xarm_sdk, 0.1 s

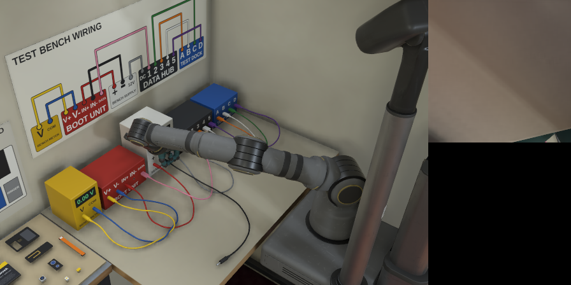R 563 105 34, 2 -1 -100, -12 -99 0, 0, tips 13 34 90, 16 45 92, 6 37 53. Base. Camera -228 942 995, 47 -64 -61, -80 -61 2
arm.set_servo_cartesian([562.7, 105.1, 33.6, 179.8, -1.0, -6.7])
arm.set_gripper_position(0)
arm.move_thumb(13.1, 34.4, 90.1)
arm.move_index(15.7, 45.0, 91.9)
arm.move_middle(5.6, 37.5, 53.3)
base.move(0.0, 0.0, 0.0)

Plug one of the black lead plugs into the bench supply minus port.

arm.set_servo_cartesian([571.8, 106.0, 33.8, 179.9, -1.1, -6.9])
arm.move_thumb(18.5, 55.9, 73.6)
arm.move_index(20.8, 23.7, 74.0)
arm.move_middle(5.6, 37.5, 53.4)
base.move(0.1, 0.0, 0.0)
